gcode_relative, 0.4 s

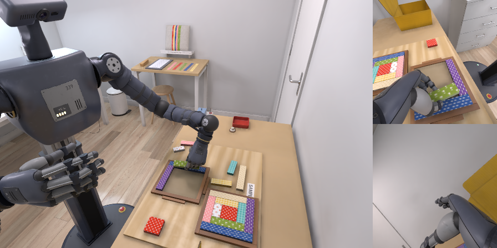R 494 -166 482, 10 99 5, 96 -11 26, 96, tips 15 -12 123, 21 106 124, 4 106 125, -13 107 122, -28 104 102. L 426 283 74, -48 6 -88, -40 87 28, 14, tips 16 -26 125, 16 -66 125, 6 -45 63, -10 -43 56, -22 -42 51. Base. Camera 860 -313 751, -50 69 -53, 82 57 -3

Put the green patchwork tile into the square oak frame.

T2 G91 G1 X-5.3 Y-8.0 Z-15.1 A0.7 B0.2 C-6.1 S0.0
